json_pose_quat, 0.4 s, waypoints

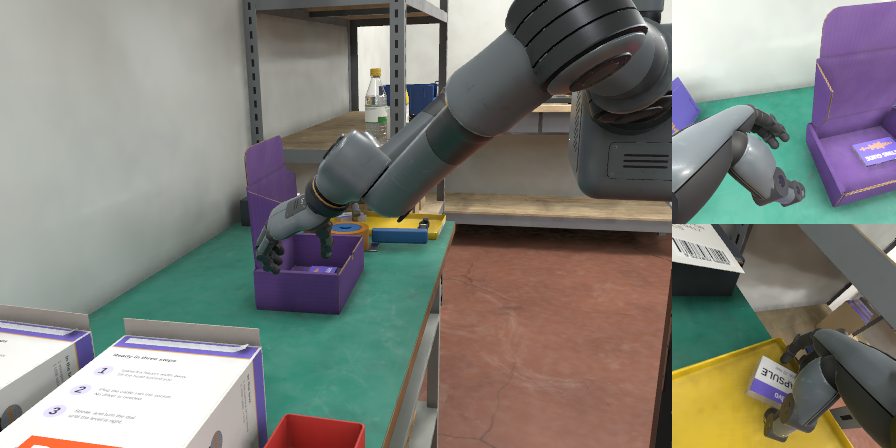R 651 -480 781, 0 0 -100, 48 -88 0, 42, tips 17 6 119, 27 86 121, 6 44 75, -13 40 67. L 540 209 901, 6 -51 -86, -98 -18 4, 60, tips 17 -9 124, 27 -85 125, 6 -85 125, -16 -85 121. Base. Camera 209 1071 1199, 29 -92 -27, -96 -29 -3
{"right": {"position": [0.651, -0.480, 0.781], "rotation": [0.002, 0.969, 0.246, 0.000], "gripper": 0.042, "thumb": [0.017, 0.006, 0.119], "index": [0.027, 0.086, 0.121], "middle": [0.006, 0.044, 0.075], "ring": [-0.013, 0.040, 0.067]}, "left": {"position": [0.540, 0.209, 0.901], "rotation": [0.185, 0.742, -0.615, 0.191], "gripper": 0.060, "thumb": [0.017, -0.009, 0.124], "index": [0.027, -0.085, 0.125], "middle": [0.006, -0.085, 0.125], "ring": [-0.016, -0.085, 0.121]}, "base": [0.000, 0.000, 0.000]}

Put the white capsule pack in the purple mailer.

{"right": {"position": [0.651, -0.480, 0.778], "gripper": 0.036, "thumb": [0.018, 0.011, 0.112], "index": [0.027, 0.081, 0.114], "middle": [0.006, 0.043, 0.075]}, "left": {"position": [0.540, 0.208, 0.901], "thumb": [0.017, -0.008, 0.124]}}
